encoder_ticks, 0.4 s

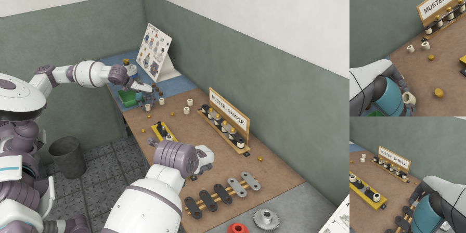R joints 148 83 -93 120 -82 65 -150, 635 -334 1024, -6 25 -97, 97 26 0, 54, tips 22 7 153, 21 108 155, 9 54 93. L joints 118 77 -78 122 62 -68 50, 695 366 876, 0 0 -100, -100 -1 0, 12, tips 21 -35 153, 23 -81 154, 9 -55 88. Torso joints 275. Base. Camera 391 -887 1693, 28 76 -58, 91 -41 -10
3733,2988,988,3418,1118,2785,337,54,22,7,153,21,108,155,9,54,93,3389,2925,1155,3437,2757,1271,2617,12,21,-35,153,23,-81,154,9,-55,88,275,0,0,2048

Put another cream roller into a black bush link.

3733,2988,988,3417,1118,2785,337,53,22,7,153,21,108,155,9,55,93,3415,2858,1177,3467,2755,1187,2685,0,22,-43,151,24,-72,152,9,-55,82,275,0,0,2048
